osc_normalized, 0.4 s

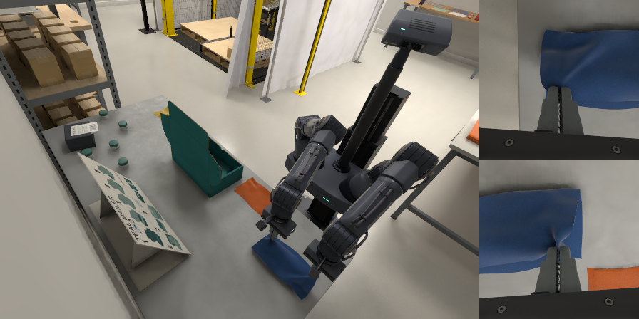R 574 54 73, 0 0 -100, 0 -100 0, 2. L 568 231 74, 0 0 -100, 0 -100 0, 2. Base. Camera 1037 265 885, -53 -49 -69, -74 67 10

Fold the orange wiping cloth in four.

[-0.142, -0.004, -0.139, 0.000, 0.000, 0.000, 1.00, -0.142, 0.001, -0.144, 0.000, 0.000, 0.000, 1.00, 0.000, 0.000, 0.000]
